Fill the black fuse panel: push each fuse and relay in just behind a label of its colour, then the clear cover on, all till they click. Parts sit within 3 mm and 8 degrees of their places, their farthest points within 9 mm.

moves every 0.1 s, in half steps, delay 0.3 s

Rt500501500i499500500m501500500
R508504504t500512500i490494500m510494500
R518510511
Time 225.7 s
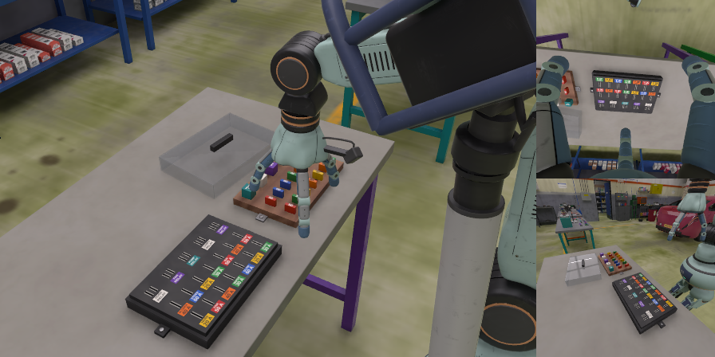C539 R506649427499600500418499443142t500418647i571541647m429541647e584569390

R535522524t500510499i491495499m509495499
R555534539t500507499i491495499m509495499
R572542549t500506500i490494500m510494500
R580546553t500505500i490494500m510494500
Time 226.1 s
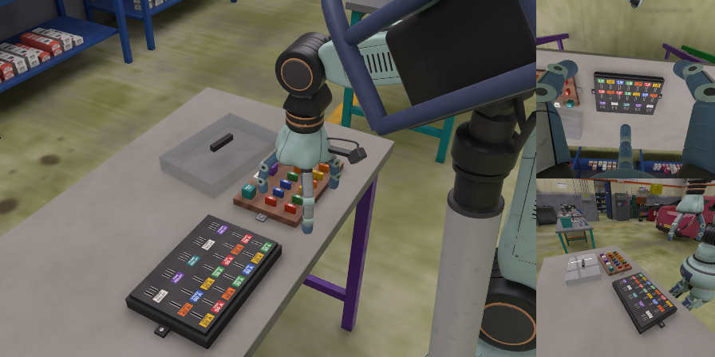C539 R510652429499600500418499442123t500430647i560535647m440535647e585568389

R582548555t500506500i489494500m511494500
R582548555t500507500i490494500m510494500
R582548555500500497500t500508500i490494500m510494500
R582550555t500509500i490494500m510494500
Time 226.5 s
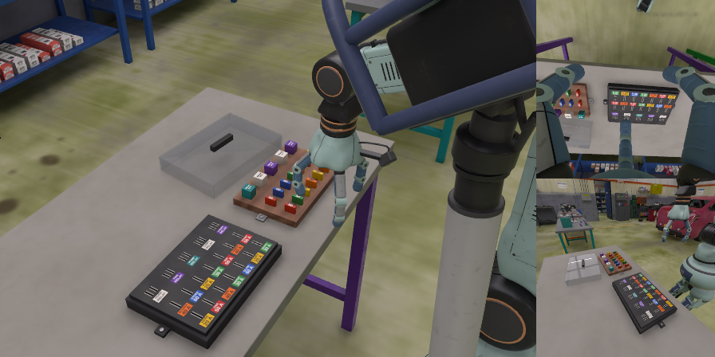C539 R527662441498600500418499443099t500438646i548528647m452528647e587568385

R580550556t500509500i490494500m510494500
R581550557502498499500t500509500i490494500m510494500
R580548556t500511500i489494500m511494500
R582548555t500512500i489494500m511494500
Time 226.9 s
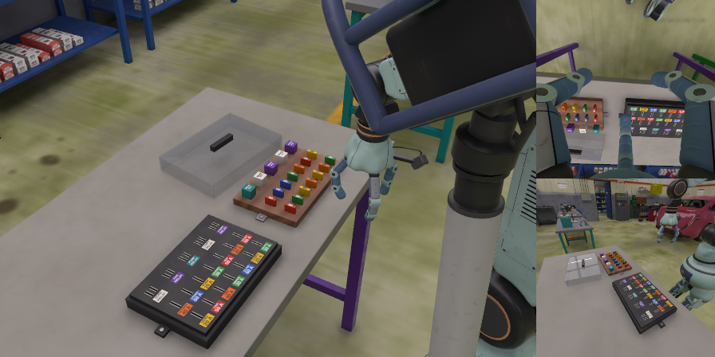C539 R545673453499600499418499443073t500449646i536521647m464521647e583568387

R583550556t500512500i489494500m511494500
R584550558t500512500i491495500m509495500
R581550557t500512500i495497500m505497500
R580548556t500512500i497498500m503498500
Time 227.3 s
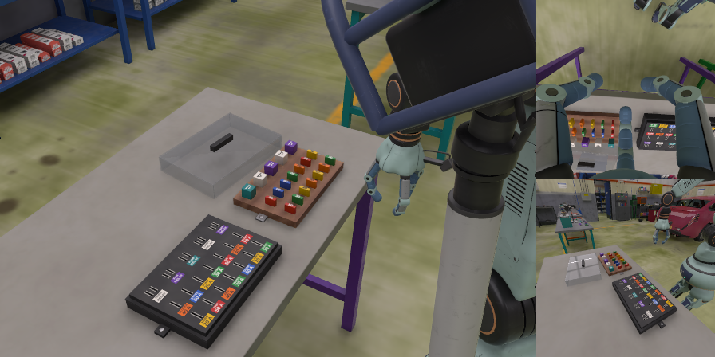C539 R563683465499600500419499442044t500463647i523513647m477513647e579570396

R571542550t500504498i493496497m507496497
R561538543t500516492i477486486m523486486
R543528533t500506498i492496496m508496496
R527518520t500515495i485492491m515492491
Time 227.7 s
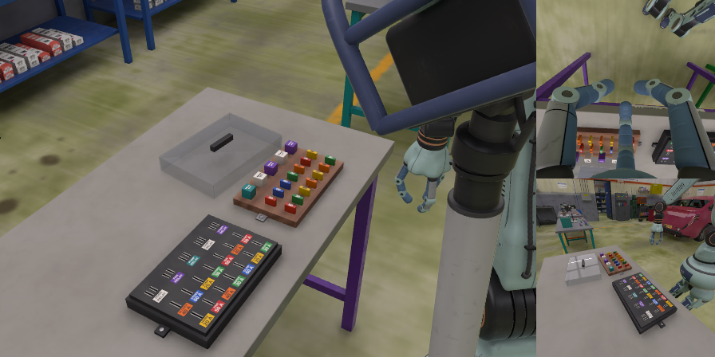C539 R580693477499600500419499442025t500477646i517510646m483510646e580573411

R515508511t500495505i511508506m489508506
R505502504
hold
hold
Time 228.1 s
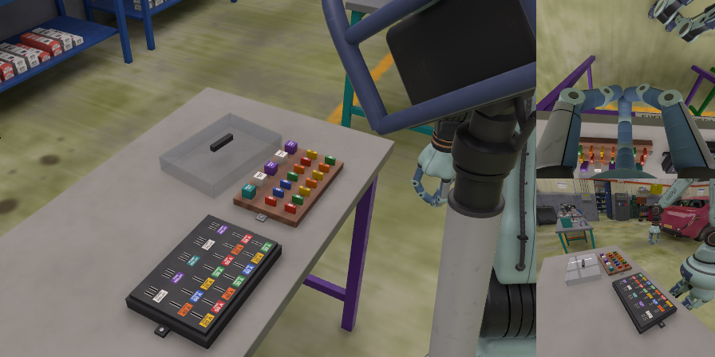C539 R587698482500600500419500442002t500488643i507503641m493503641e581576418

hold
B504499504
B513496515
B526492530
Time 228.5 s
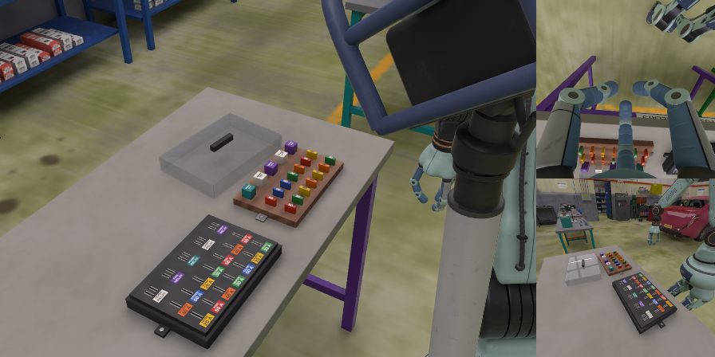C539 R587698482500600500419500442023t500480647i517510646m483510646e581576418

R497504507497500500500 B539489543
B549487554
B555486561
R498500501 B558485565
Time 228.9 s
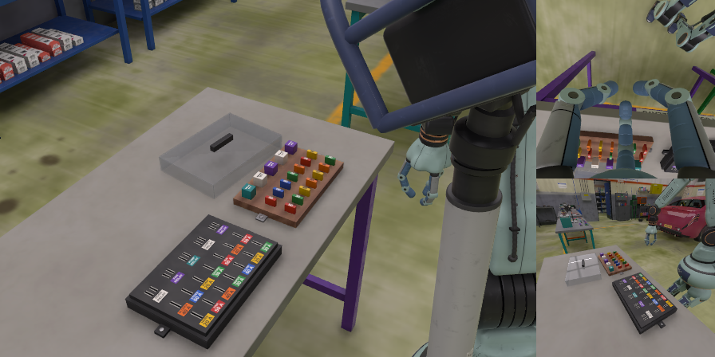C539 R576698491500600500424500435023t500480647i517510646m483510646e575576428

B559485565
B555486562
B549488556
B540490545
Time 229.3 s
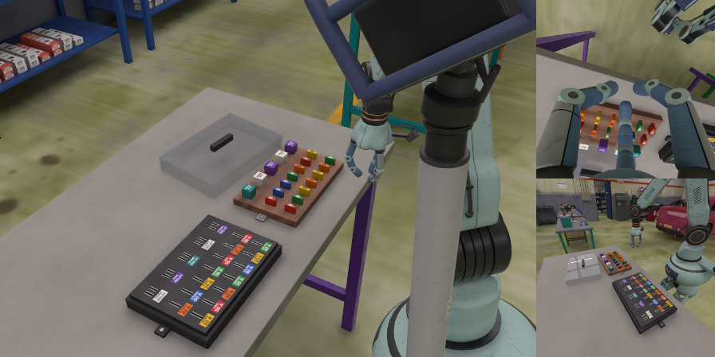C539 R546698513500600500437500422023t500480647i517510646m483510646e557576450

B529492533
B516495518
hold
hold
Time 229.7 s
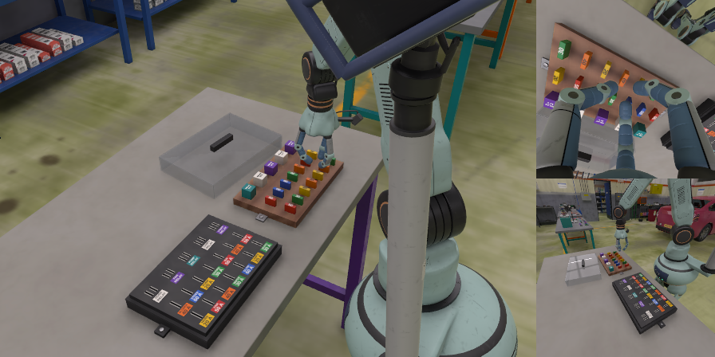C539 R521698524501600500449500414023t500480647i517510646m483510646e541576463

hold
hold
hold
hold
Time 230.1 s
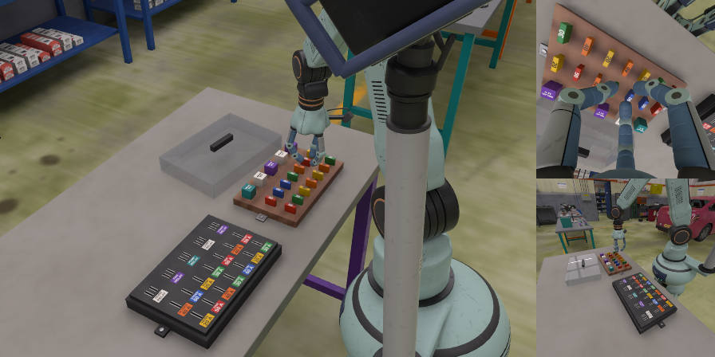C539 R520698523500600500450500413023t500480647i517510646m483510646e540576464

hold
R502504499
R502512499
R504522495
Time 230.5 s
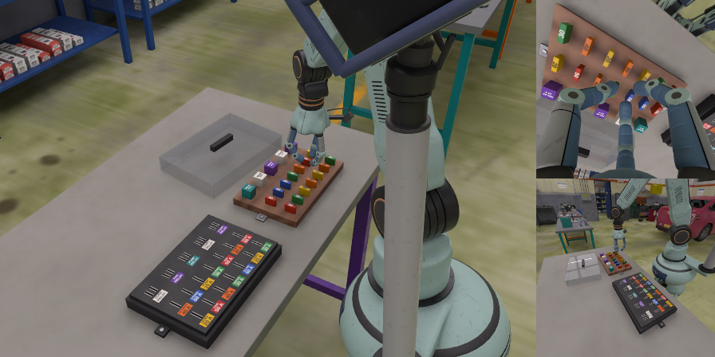C539 R520698524500600500450500413023t500480647i517510646m483510646e540576464

R507532493
R505546494
R505554496501502502500
R502554499
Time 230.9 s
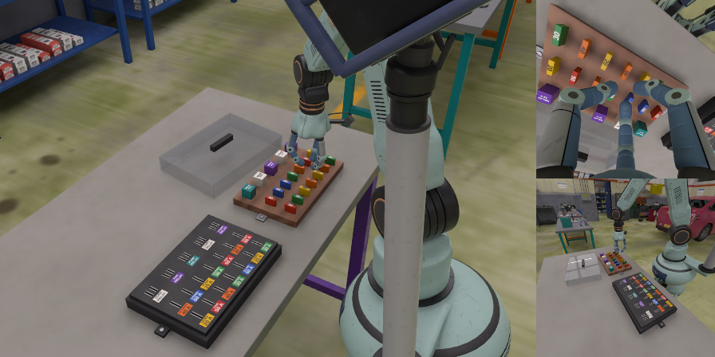C539 R520702523500600500450500413023t500480647i517510646m483510646e539577466

R502548499
R500534497
R499520498
R500510500
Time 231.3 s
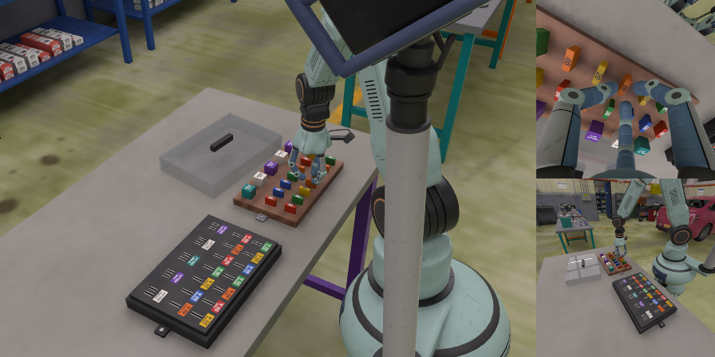C539 R521714522500600500449500414023t500480647i517510646m483510646e536581473

hold
hold
Rt500506499i496498500m504498500
Rt500506499
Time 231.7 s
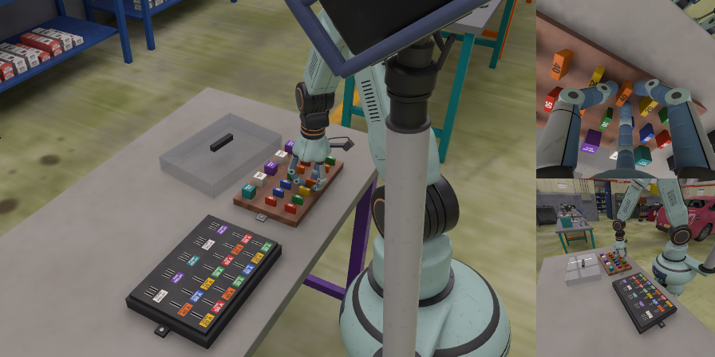C539 R521717522500600500449500414023t500480647i517510646m483510646e536582475

Rt500505500i496498500m504498500
Ri496498500m504498500
Rt500499500i496497500m499500500
Rt500515492i482489489m518489489
Rt500529480i468481471m533480470
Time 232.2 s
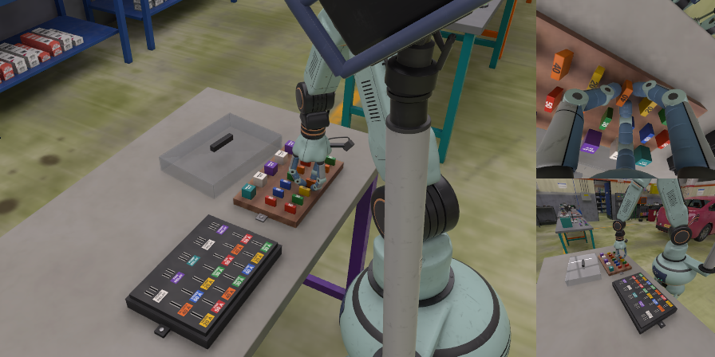C539 R521717522500600500449500414015t500485647i514508647m486508647e536582475

Rt500538469i463476456m539476456
Ri467477461m535477459
Rt500536471i466477459m534477460
Rt500535472
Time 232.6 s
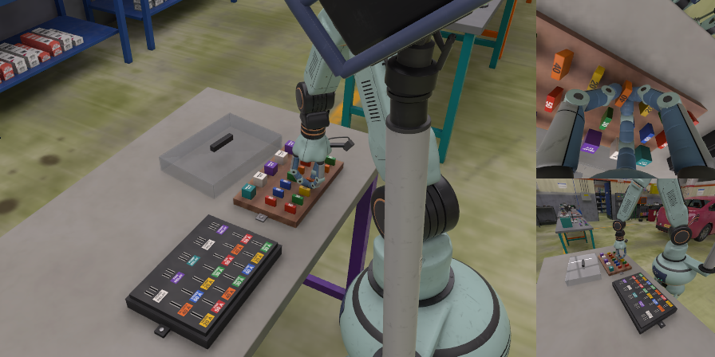C539 R521717522500600500449500414003t500487645i505506643m495506642e536582475

hold
hold
R500486500
R499468498
R493446490
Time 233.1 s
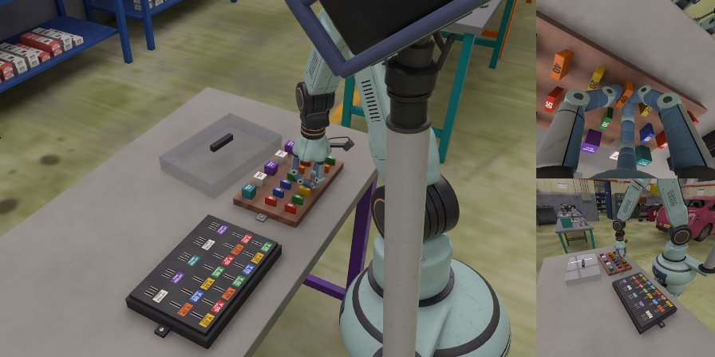C539 R521717522500600500449500414003t500488645i505507643m495507642e536582475

R485430479
R467436457
R449454433
R440476420499500498500
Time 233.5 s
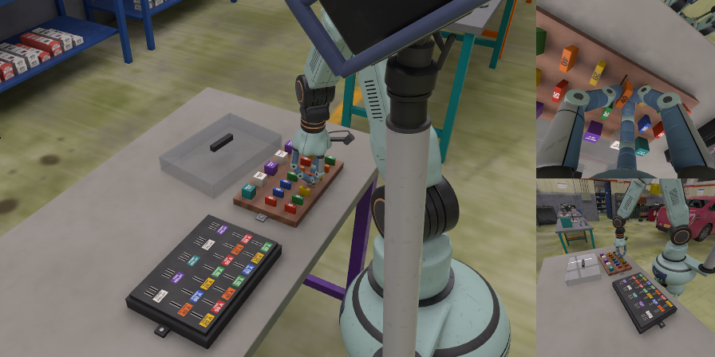C539 R520708521500600500449500414003t500488645i505507643m495507642e539577466

R437490417
R436498415
R436500415
R436500415
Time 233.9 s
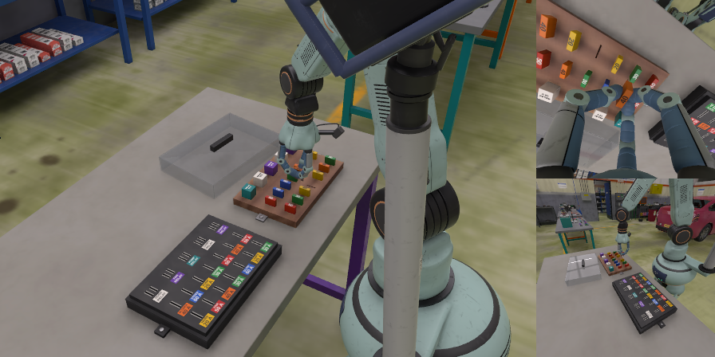C539 R509699506500600501449501414003t500488645i505507643m495507642e539573454

R435500414
R433502415
R433502415
R433502415498500501500
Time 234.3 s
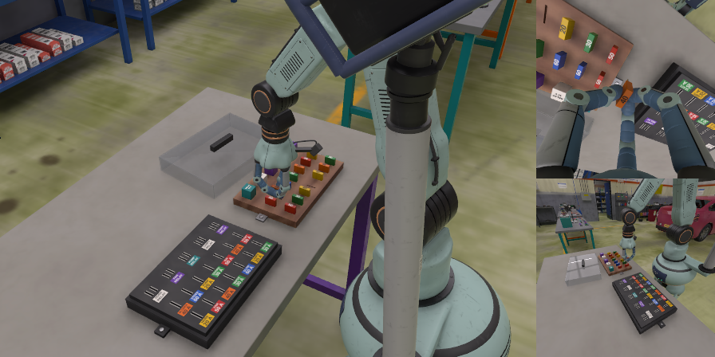C539 R495699487501600500449501414003t500488645i505507643m495507642e538572448

R433500415
R434502412
R436502415
R433502415498500501500
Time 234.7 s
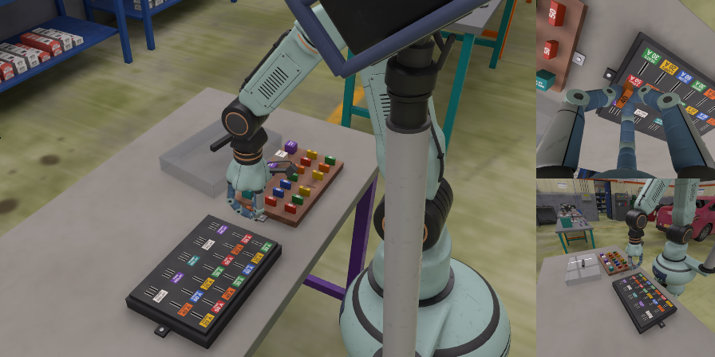C539 R480699468500600501449501414003t500488645i505507643m495507642e534573445

R432500413
R432502413
R433502415
R435506417
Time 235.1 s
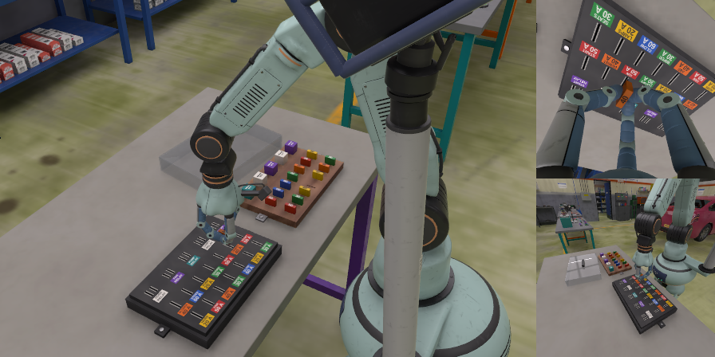C539 R466699450500600500449501414003t500488645i505507643m495507642e526575441

R438514421
R449524436
R463532453501500502500
R480530475
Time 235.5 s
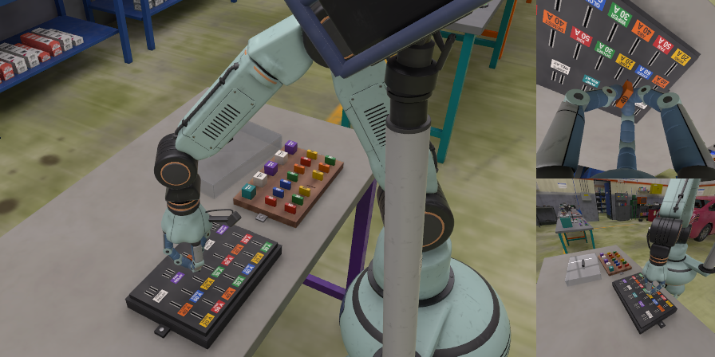C539 R452700431500600500449500414003t500488645i505507643m495507642e515580436

R493524490498500501500
hold
R501504502
hold
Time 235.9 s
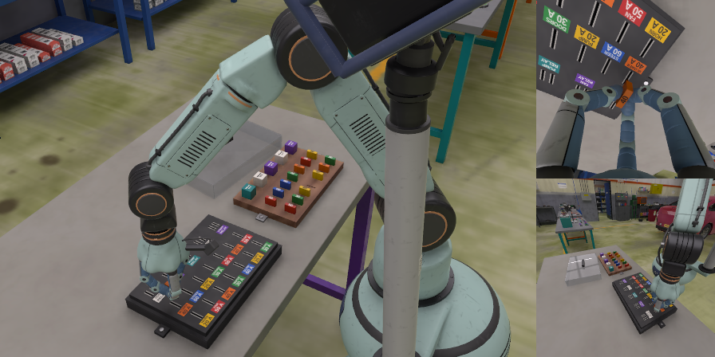C539 R445706422500600501449501414003t500488645i505507643m495507642e508584433

hold
R503508498497500500500
R505516496495500496500
R502518496
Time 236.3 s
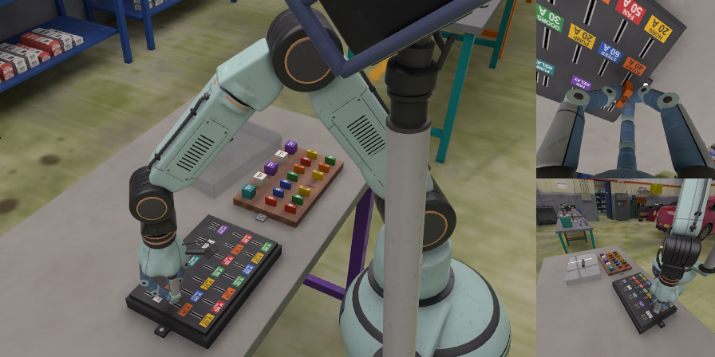C539 R445707422500600500449500414003t500488645i505507643m495507642e508584433

R500516497
R500516500
R500520500
R500524500
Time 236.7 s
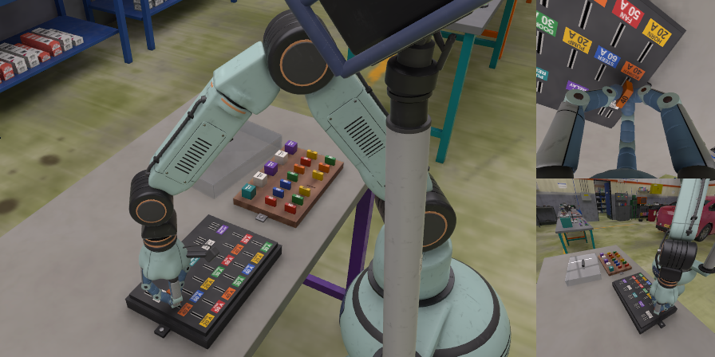C539 R446710421502600498449499414003t500488645i505507643m495507642e506586433

R500526500m534476461
hold
R499516498
hold
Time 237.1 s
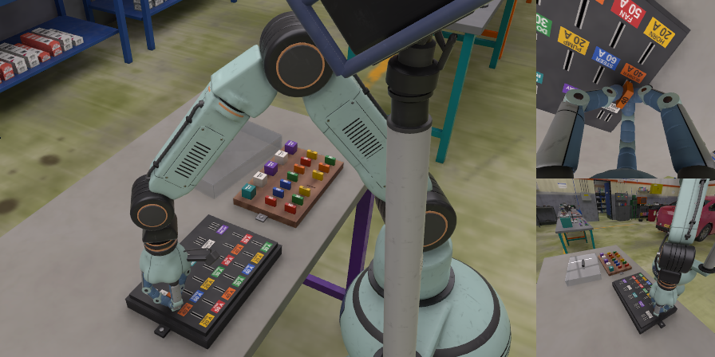C539 R446712422501600498449499414003t500489644i504507643m495507642e504587433

hold
R499508498t500519489i480486483m520486484
R499500498t500499500i499500500m501500500
R499500498t500498500i501501500m499501500
R500498500t500497500i502502500m498502500
R500488500t500499499
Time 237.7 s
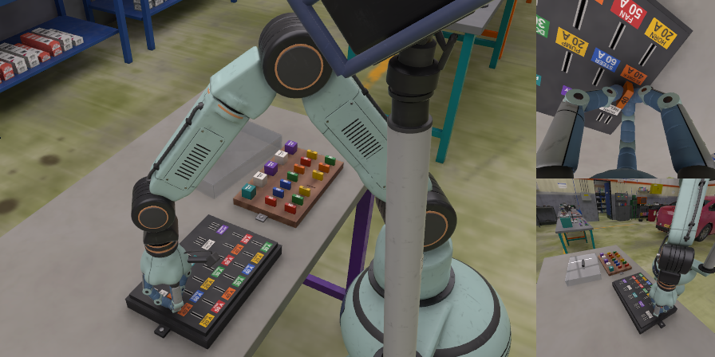C539 R446712422501600498449499414004t500488644i505507643m495507642e504587433

R501474502
R508460514
R518452531i501500500m499500500
R534464557t500499501i505500501m495500501
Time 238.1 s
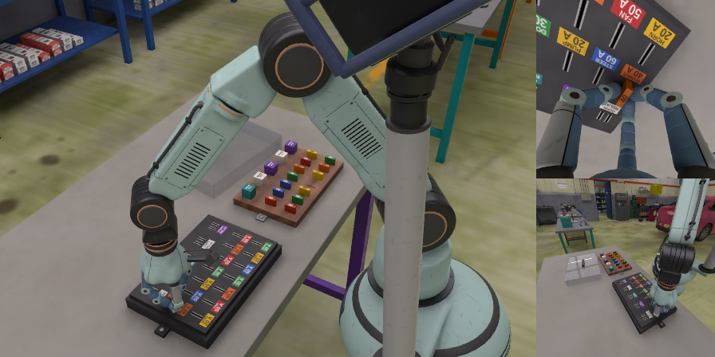C539 R446710421502600498449499414010t500485644i508509644m493509643e506585433

R548480579t500497502i507501502m493500503
R553490590t500496502i507501502m493501503
R553496590m495501502
R553500590t500498501i503500501
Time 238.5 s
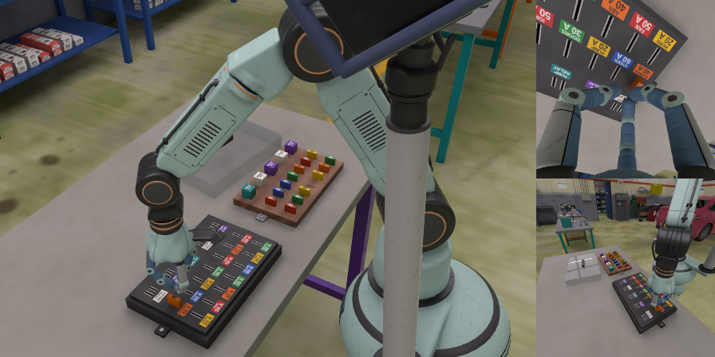C539 R452702431501600498449499414013t500484645i510509644m490509644e516580438

R553500590503500500500i502500501m498500501
R554500592
R553500590
R551500591
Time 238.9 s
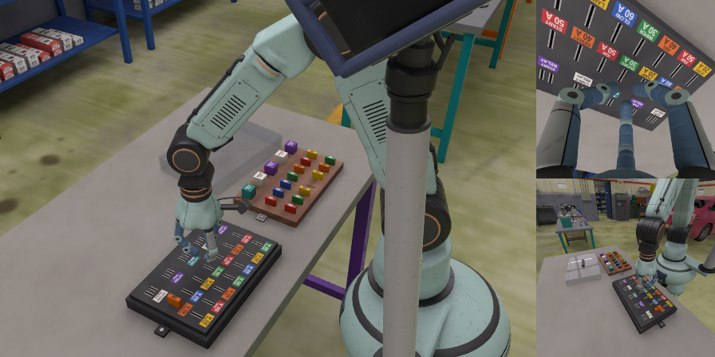C539 R463701451501600498449498414022t500481646i516510646m484510646e524576444

R554502592
R554502592
R553500590503500500500
R551500591
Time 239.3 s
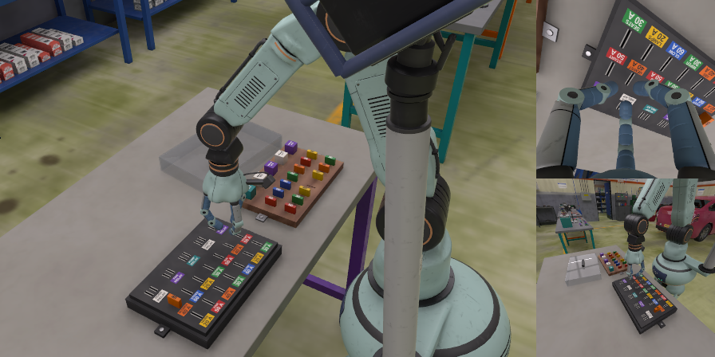C539 R475701471500600498449499414023t500480647i517510646m483510647e529575449

R551500591
R553504593
R551510591
R545526579
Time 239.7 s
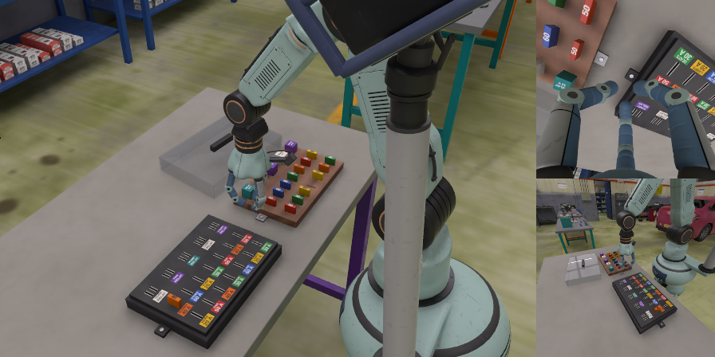C539 R487701491500600499449499414023t500480647i517510646m483510647e532575454

R538540566
R522552541
R507556517503500500500
R500546503
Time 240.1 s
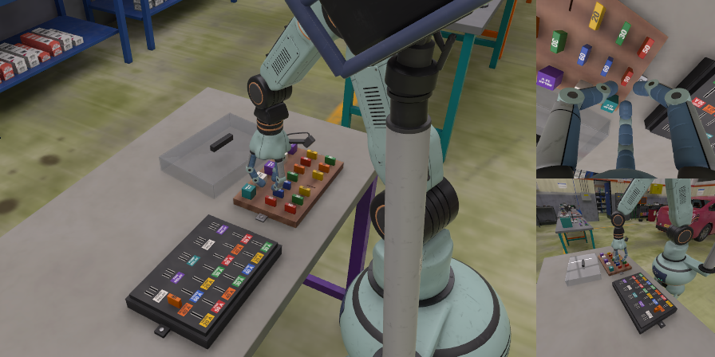C539 R497705509500600499449499414023t500480647i517510646m483510647e531579464

R499528498
R502512499
R500504500
R500500500
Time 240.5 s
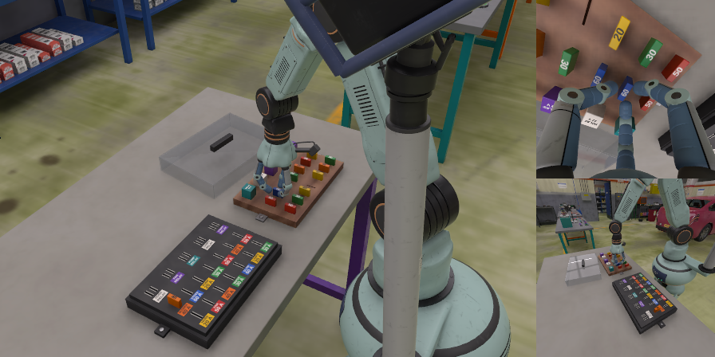C539 R499716513500600500449500414023t500480647i517510646m483510647e527583470

hold
Rt500505500i496498500m505497500
hold
Rt500505500i496497500m505497500
Rt500505500i496497500m505497500
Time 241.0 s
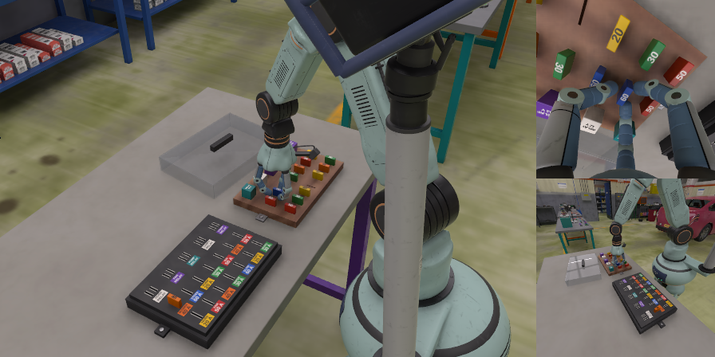C539 R499716513500600500449500414022t500481647i516510646m484509647e527583470

Rt500500499i496497500m501499499
Rt500508495i490494494m511493493
Rt500524485i473484478m529483477
Rt500536473i463478460m538477459
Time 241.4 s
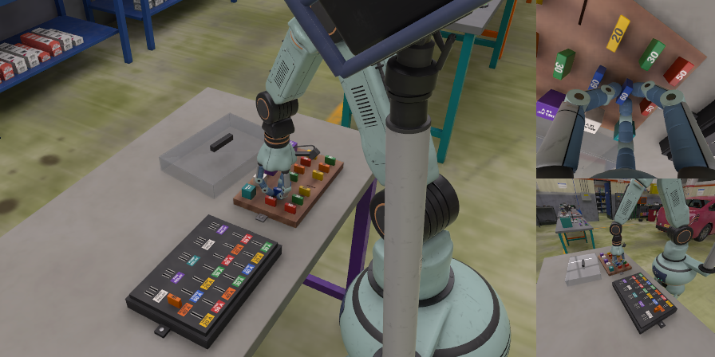C539 R499716513500600500449500414013t500485647i512508647m488508648e527583470

Rt500537470i465477457m536476456
Rt500536471i465477458m535476457
Rt500535472
hold
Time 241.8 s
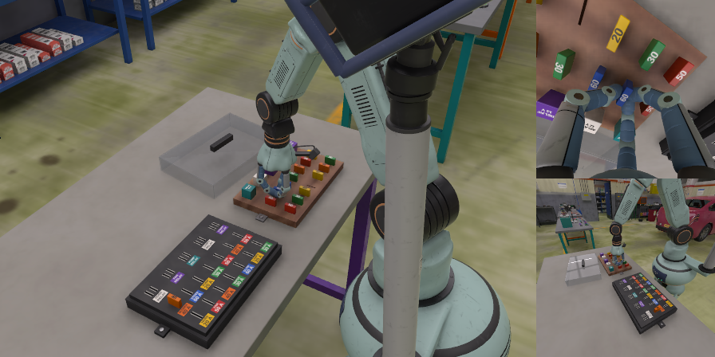C539 R499716513500600500449500414003t500488645i505507643m496507643e527583470

hold
R500486500
R499468498
R493442487
R486424473m534475458
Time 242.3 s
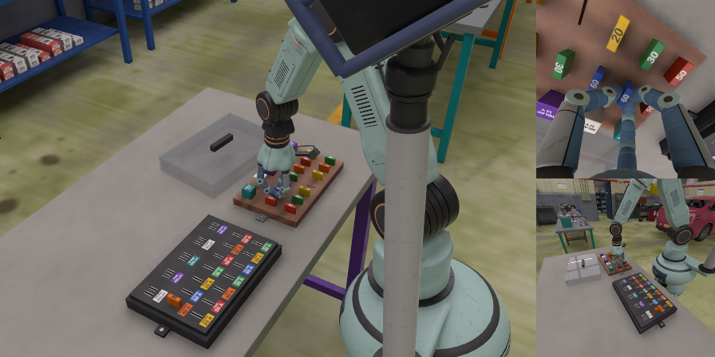C539 R499715513500600500449500414003t500488645i506507643m496507643e528582470

R468434446
R455456421
R447478410
R442492403
